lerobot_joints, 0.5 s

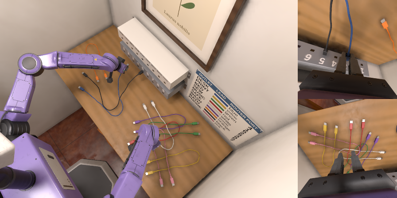R joints 148 10 26 101 -15 -59 51, 519 -137 173, 11 0 -99, 0 100 0, 26. L joints 116 42 54 83 -76 -68 78, 677 302 147, 48 14 -87, -28 96 0, 14. Torso joints 722. Base. Camera 355 -303 1220, 26 31 -91, 78 -63 1
{"right_j1.pos": 148.0, "right_j2.pos": 10.4, "right_j3.pos": 25.5, "right_j4.pos": 100.9, "right_j5.pos": -14.6, "right_j6.pos": -59.1, "right_j7.pos": 51.1, "right_grip.pos": 28, "left_j1.pos": 115.6, "left_j2.pos": 41.9, "left_j3.pos": 54.2, "left_j4.pos": 82.8, "left_j5.pos": -76.2, "left_j6.pos": -67.8, "left_j7.pos": 77.8, "left_grip.pos": 15, "t1.pos": 721.9, "forward.pos": 0.0, "left.pos": 0.0, "turn_left.pos": 0.0}

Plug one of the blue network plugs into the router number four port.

{"right_j1.pos": 148.0, "right_j2.pos": 10.4, "right_j3.pos": 25.5, "right_j4.pos": 100.8, "right_j5.pos": -14.6, "right_j6.pos": -59.2, "right_j7.pos": 51.1, "right_grip.pos": 28, "left_j1.pos": 109.0, "left_j2.pos": 41.5, "left_j3.pos": 59.4, "left_j4.pos": 77.9, "left_j5.pos": -75.5, "left_j6.pos": -60.4, "left_j7.pos": 56.7, "left_grip.pos": 0, "t1.pos": 721.5, "forward.pos": 0.1, "left.pos": 0.0, "turn_left.pos": 0.0}
